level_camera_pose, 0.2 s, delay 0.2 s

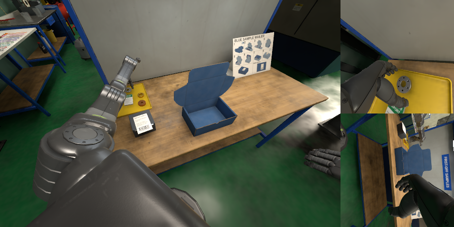R 505 423 120, 32 82 47, -83 0 56, 57, tips 15 11 125, 21 83 126, 4 83 125, -12 83 122, -28 86 109. L -323 528 727, 0 100 0, 91 -1 -42, 86, tips 15 3 124, 21 -98 125, 3 -97 125, -13 -98 122, -27 -95 107. Base. Head 39 49. Camera 1432, -1 76 65, 100 1 0
R626606280532582547417500556057t500500500i500500500m500500500r500500500l500500500 L419632432500600500591499458086t500500500i500500500m500500500r500500500l500500500 B500500500 E500500

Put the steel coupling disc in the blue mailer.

L419636432500600500591499458070t500489500i500510500m501510500r500509500l499511502 E499500
